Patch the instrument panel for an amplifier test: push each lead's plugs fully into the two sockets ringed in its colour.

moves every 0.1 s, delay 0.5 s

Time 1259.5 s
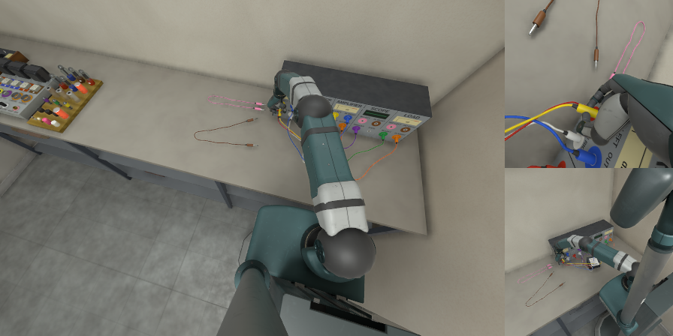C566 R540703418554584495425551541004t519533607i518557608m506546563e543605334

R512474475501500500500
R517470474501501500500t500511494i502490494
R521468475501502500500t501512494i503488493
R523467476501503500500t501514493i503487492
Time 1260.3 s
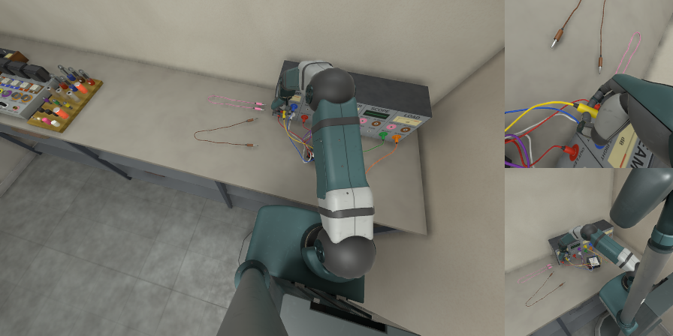C566 R544690404554584497424550542003t518534606i518558608m506546563e545577326

R529471478501504500500t503517491
R532474479501505499500
R535477479501506499500
R538482480501506499500
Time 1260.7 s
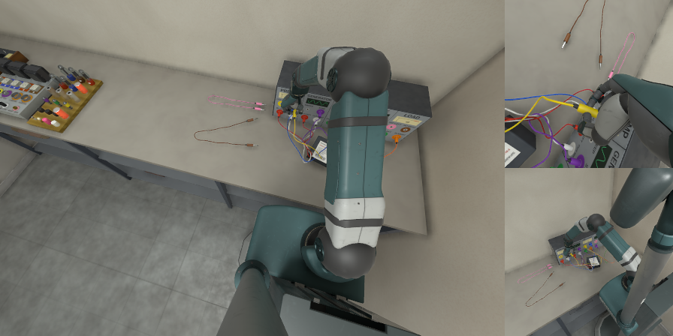C566 R555674393555584498426550546003t517534606i519557607m506546563e551558314

R541485481501507499500t502515492i502486492
R543489482501508499500t502513493i502487493
R543491483501508499500t502512494i502489494
R544493483501508499500t501510495i501490495m500500499
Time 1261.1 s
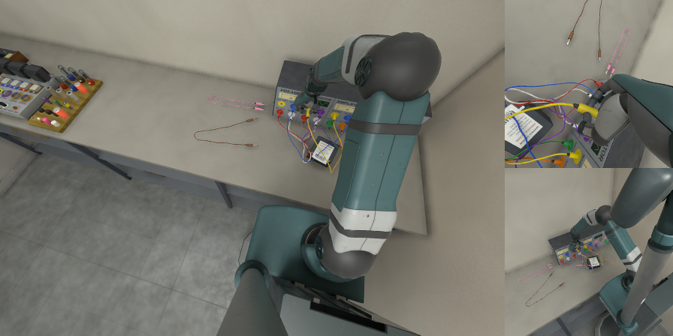C566 R567663384555583496430549552003t518534606i519557607m506546563e556548304

R544492483501508499500t501509496i500492496
R544493482501508499500t501508496
R544493483501508499500
R545492483501508499500m500500501
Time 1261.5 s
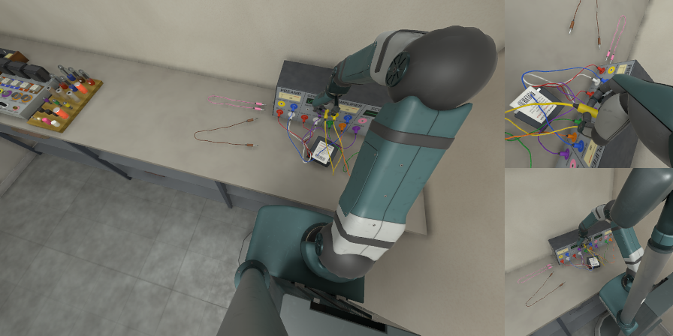C566 R582657376555583493435549559003t518534606i519557608m506546563e561544298

R544492483501508499500
R544493482501508499500
R542493483501508499500
R528495489
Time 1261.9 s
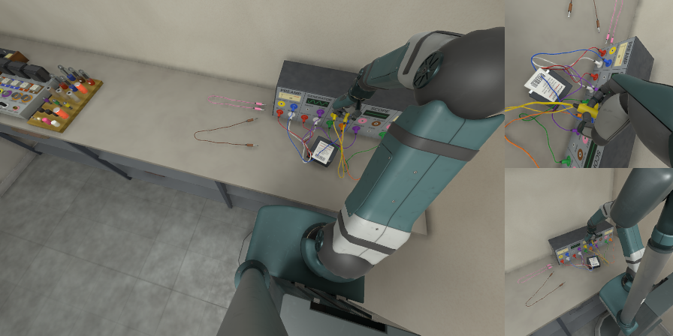C566 R599654369555582487443548567003t518534606i518558608m506546562e567542293

R511498496500502500500t501509496
Rt501508496
hold
hold
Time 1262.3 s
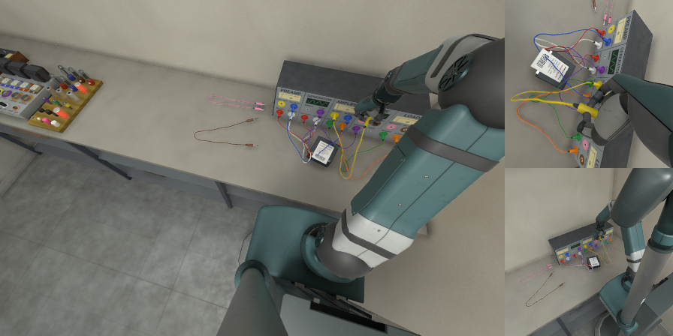C566 R619651361555582481454548575003t518534606i518558608m506546563e574541288

hold
hold
R508508494502507501500
R517515488504514502500
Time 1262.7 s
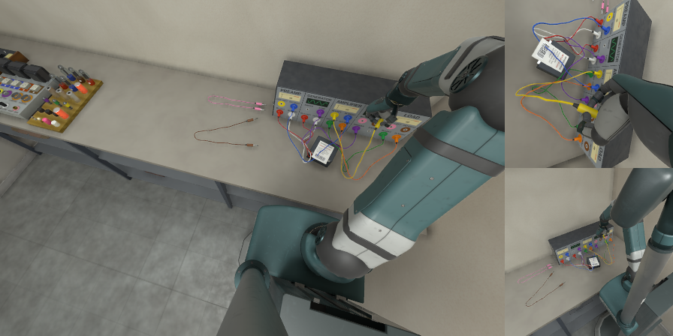C566 R624650359554581479457548576003t518534606i518558608m506546563e575541288

R522518485505518502500
R522518486505518502500
R521518486505518502500
R521518485505518502500
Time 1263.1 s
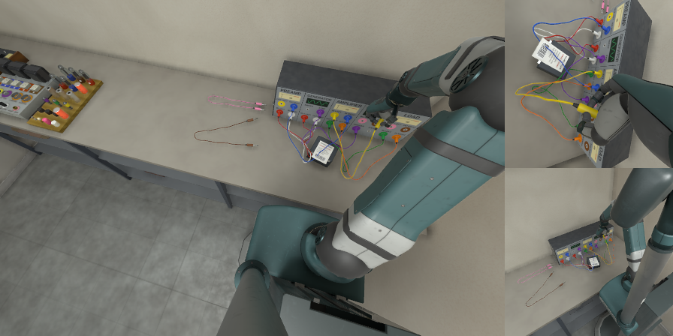C566 R625650359554582479457548577003t518534606i518558608m506546563e575541288

R521517485505518502500
R521517485505517502500
R521518485505517502500
R521518485506517502500
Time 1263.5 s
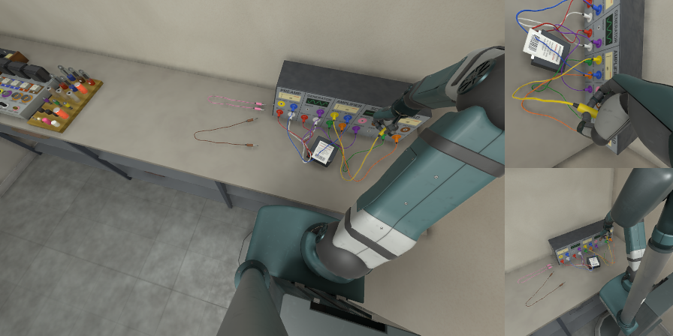C566 R633658353545585472477541588003t518534606i518558608m506546563e581544289

R522518484506518502500
R522517484506518502500
R521517484506517502500
R521518484506517501500
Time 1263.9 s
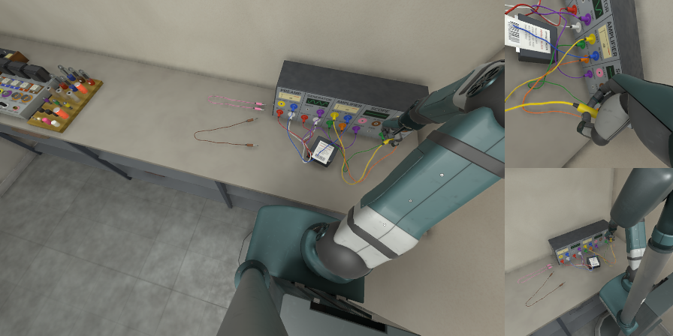C566 R640665348535588469497535594003t518534606i518558608m506546563e585546289

R522518484506517501500
R522519484506517501500
R521520484507517501500
R519521484507517501500t500509496
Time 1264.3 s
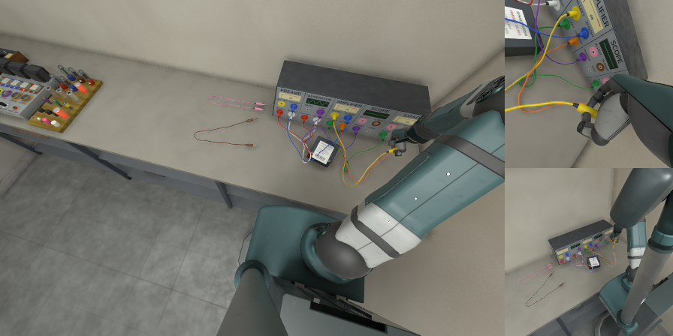C566 R649673340523592469523526594003t518534606i518558608m506546563e594550289

R518523484507517502500t500508496
R518525485507517502500
R516527486508516501500
R515528486508516501500
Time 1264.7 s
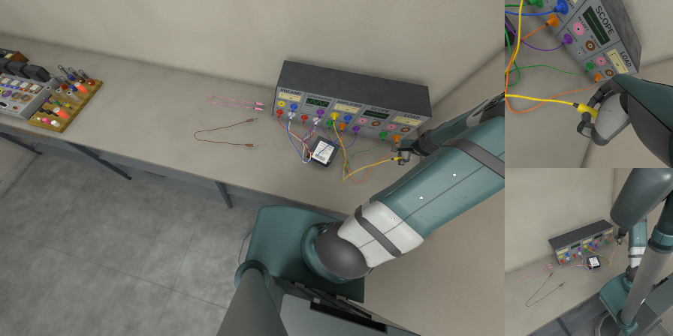C566 R658682334513595473546519587003t518534606i518558608m506546563e601556288

R513531487508516501500t500510495i502490495
R511534488509516501500t500508496i501492496
R509535489509516501500i502491496
R507535490509516501500t501510495i502490494
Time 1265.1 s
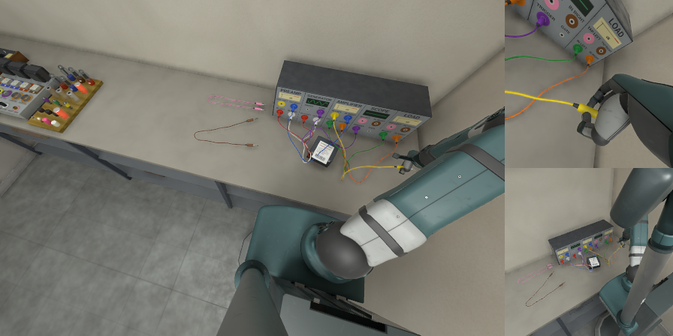C566 R664690329505598480564513576003t518534606i518558608m506546563e607561288

R506536490509516501500
R507535491509515501500t501509496i502491495
R506531492507511501500
R504525493504506500500t501508496i502492496
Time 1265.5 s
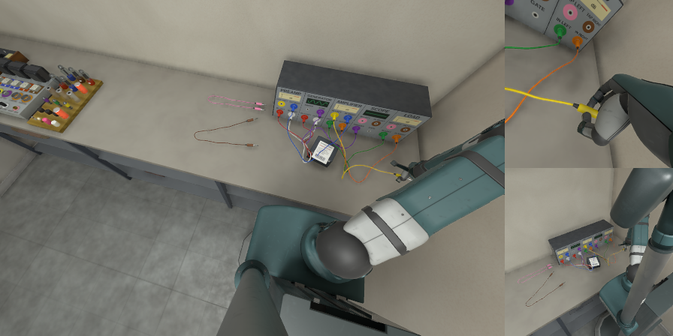C566 R670704324499600491580506560003t517534606i518558608m506546563e615571288

R502517496498498498500
R501511499493490496500i500492496
R500507500491485495500
R500506501490485495500
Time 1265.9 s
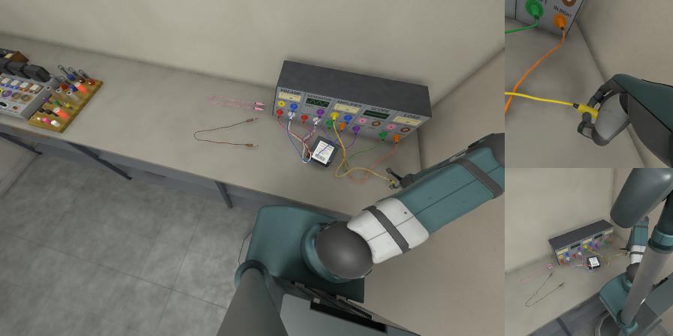C566 R672719321496600505591501541003t517534606i518558608m506546563e622584288

R500505500491485494500
R500503500491485494500
R500501500491485493500
R500500501492485493500
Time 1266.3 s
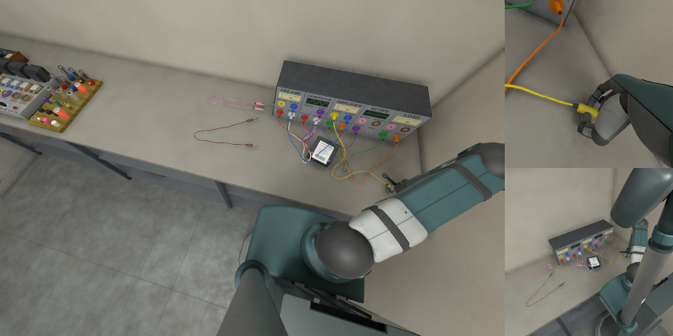C566 R674727319498600504591500542003t517534606i519558608m506546563e624591288

R500500501492486492500i502491495
R500499500492486492500i502492496
R499499500492486491500
R499500501493486490500
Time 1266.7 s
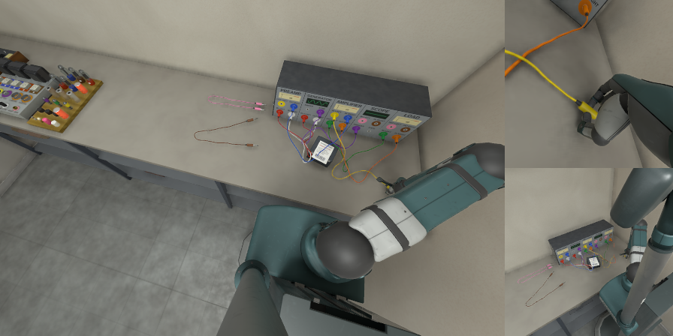C566 R674729319507599491579500561003t518534606i518558608m506546563e624593289

R500500501493487489500
R500500500493487489500
R499500500493488488500
R499500500494489488500
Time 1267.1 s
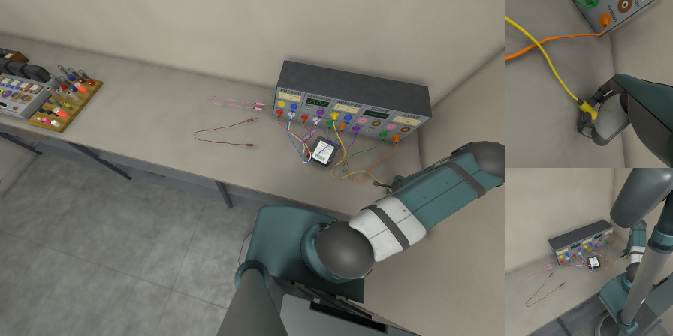C566 R675728319521596482564500576003t518534606i519558608m506546563e624593290

R500500500496493492500
hold
hold
hold
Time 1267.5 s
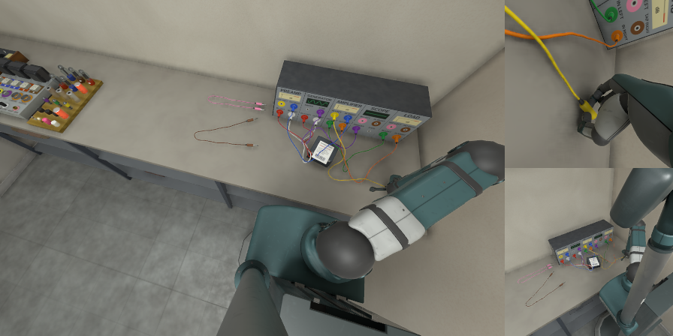C566 R675728319540589478548500588003t518534606i519558608m506546563e623594291

R500494500
R500486500
R500479500
R500475501
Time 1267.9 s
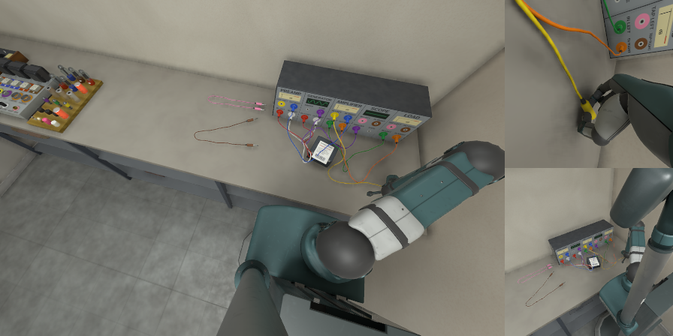C566 R676728319552583479538500592003t518534606i519558609m506546563e623596292

R500470504499498500500
R500464508497497501500t501507498i501491495
R500457512496495501500
R500452514495494501500
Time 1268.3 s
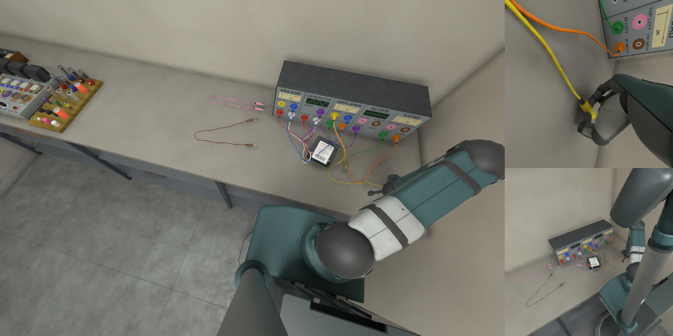C566 R676725319552583479538500592003t518534606i519558609m506546563e623593292

R501450515494494502500t501508496i501491494
R501449517494494502500
R500449518495493502500i501492495
R500450518495493501500t501508497
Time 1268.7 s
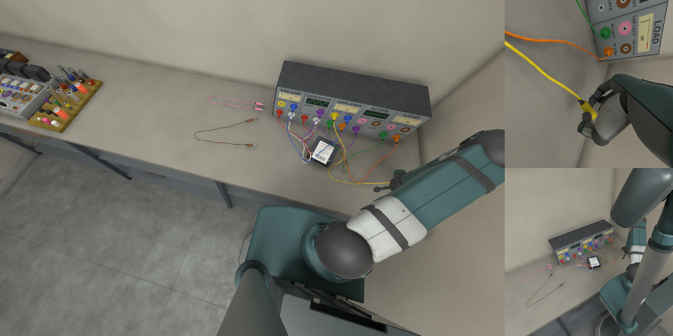C566 R676713321552583478536502593003t518534606i519558609m506546563e619582291

R499450519495493501500
R496451520495492502500
R491453522494492502500t501509496i501491495
R487455525495491501500t501508497i501492496
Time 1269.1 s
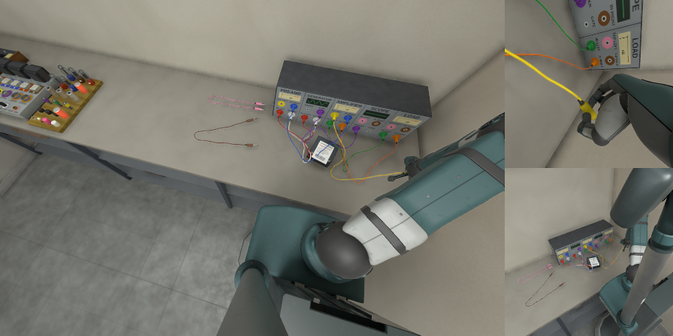C566 R676689328552582477526511596003t518534606i519558608m506546563e608562288

R482458528495490501500
R477463529495489501500
R472468531495488501500t501509496i501491495
R468471532495487501500
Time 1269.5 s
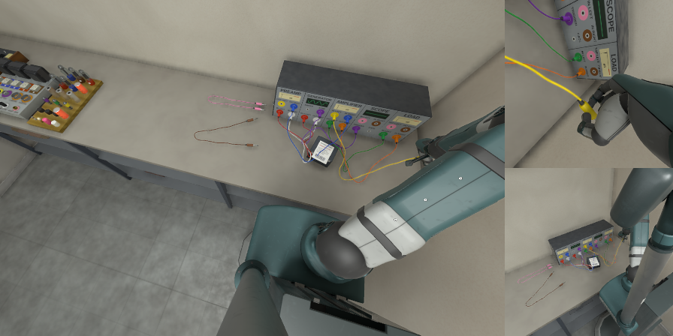C566 R675671335553581476516518597003t518534606i519558608m506546563e600553285

R465474533495486501500t501508496i501492495
R463477533495486501500t501510495i502490494
R462480533495486501500t501511494i502489493
R460482532495486501500t502513494i503487493
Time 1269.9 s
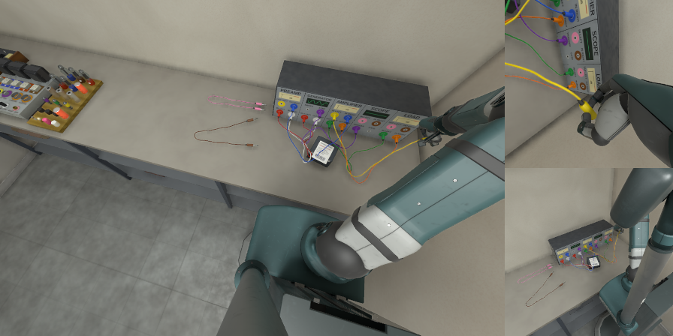C566 R668653346556580478502525597003t518533607i519558608m506546563e590546284

R458484531495486500500t501511495i502489494
R456487530495486500500t501509496i502491495
R454492529495485500500m500500499
R453496528495485500500t501508497i501492496
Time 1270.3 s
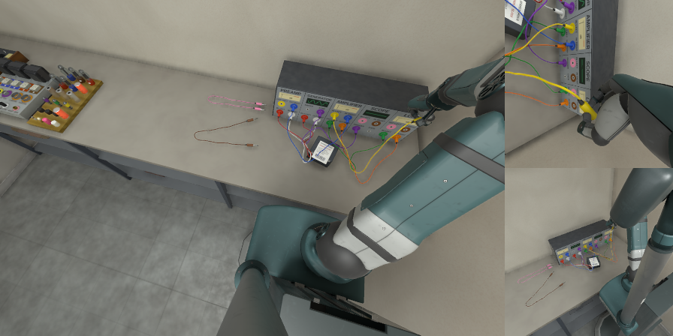C566 R654641360559579484482532593003t518533606i518558608m506546563e583542285

R451501525495485500500
R450504523496485500500t501509496i502491495
R449507520496485499500m500500501
R449509519496485499500t501508496i502492495
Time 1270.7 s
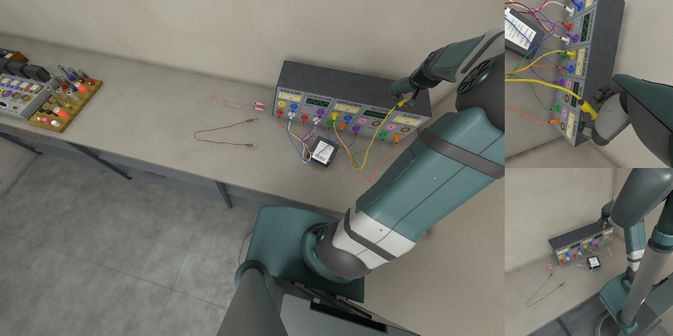C566 R637635372561578490464539585003t517534606i518557608m506546563e576541288

R449511519495485500500
R449511519495485500500t501509496i501491495
R449511518496485499500
R449511518496485499500t501508496i501492496
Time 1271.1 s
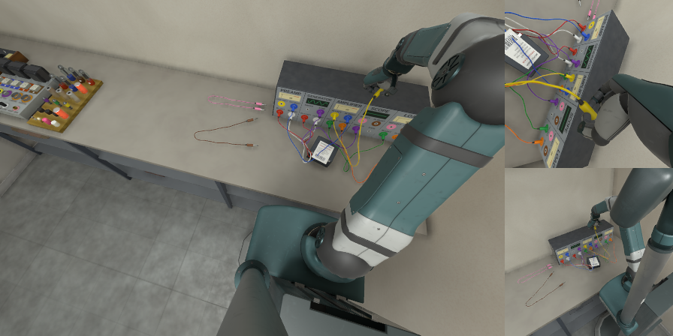C566 R617634383563578499446545572003t517533607i518558608m506546562e570542292

R450511518496486499500
R453510517496486499500
R469507511
R487503503499497500500
